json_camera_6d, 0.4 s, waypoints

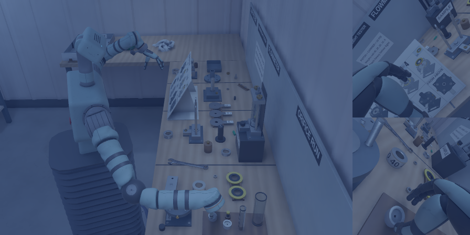R 153 385 1368, 4 82 57, 30 -55 78, 45, tips 13 11 104, 20 69 105, 5 70 105. L -132 -286 1922, 4 83 56, -100 0 7, 81, tips 13 10 103, 18 -89 104, 3 -90 105. Base. Camera 1148, -4 -83 -56
{"right": {"position": [0.153, 0.385, 1.368], "rotation": [-0.953, -0.136, 0.270, 0.299, -0.555, 0.776], "gripper": 0.045, "thumb": [0.013, 0.011, 0.104], "index": [0.020, 0.069, 0.105], "middle": [0.005, 0.070, 0.105]}, "left": {"position": [-0.132, -0.286, 1.922], "rotation": [-0.056, 0.562, -0.825, -0.998, 0.003, 0.069], "gripper": 0.081, "thumb": [0.013, 0.010, 0.103], "index": [0.018, -0.089, 0.104], "middle": [0.003, -0.090, 0.105]}, "base": [0.000, 0.000, 0.000]}

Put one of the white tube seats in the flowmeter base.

{"right": {"position": [0.152, 0.389, 1.370], "rotation": [-0.951, -0.139, 0.275, 0.305, -0.548, 0.779], "gripper": 0.048, "thumb": [0.013, 0.009, 0.104], "index": [0.020, 0.070, 0.105], "middle": [0.005, 0.070, 0.105]}, "left": {"position": [-0.132, -0.286, 1.922], "rotation": [-0.056, 0.562, -0.826, -0.998, 0.003, 0.069], "gripper": 0.081, "thumb": [0.013, 0.010, 0.103], "index": [0.018, -0.089, 0.104], "middle": [0.003, -0.090, 0.105]}, "base": [0.000, 0.000, 0.000]}
